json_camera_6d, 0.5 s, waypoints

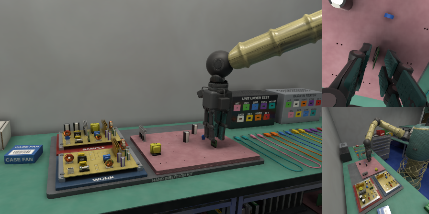R 180 89 884, -3 97 23, 94 -5 34, 25. Camera 359, 3 -97 -23
{"arm": {"position": [0.180, 0.089, 0.884], "rotation": [-0.347, -0.226, 0.910, 0.937, -0.054, 0.344], "gripper": 0.025}}

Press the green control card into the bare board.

{"arm": {"position": [0.180, 0.104, 0.889], "rotation": [-0.347, -0.227, 0.910, 0.937, -0.054, 0.344], "gripper": 0.014}}
